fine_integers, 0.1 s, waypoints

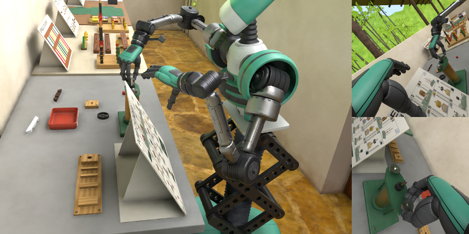R 474 -160 1016, 2 2 -100, 69 72 2, 24, tips 16 26 124, 24 65 126, 7 65 125, -10 43 56, -22 42 51. L 410 206 1118, 31 -52 -80, -41 69 -60, 96, tips 15 12 123, 21 -106 124, 4 -106 125, -13 -107 122, -28 -104 102. Base. Camera 578 1174 1536, -20 -86 -46, -98 19 7
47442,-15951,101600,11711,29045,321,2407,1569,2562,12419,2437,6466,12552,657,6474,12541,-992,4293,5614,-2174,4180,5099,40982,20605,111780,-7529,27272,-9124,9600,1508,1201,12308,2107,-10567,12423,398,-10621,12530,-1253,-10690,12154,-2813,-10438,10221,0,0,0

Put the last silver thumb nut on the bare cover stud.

47345,-16040,101446,18910,25231,136,910,1747,4057,12021,2293,5673,12341,631,5764,12293,-1002,4334,5609,-2121,4136,5141,40984,20577,111814,-7530,27275,-9126,9600,1507,1198,12309,2112,-10566,12424,398,-10619,12530,-1256,-10691,12154,-2815,-10437,10222,-19,14,-5
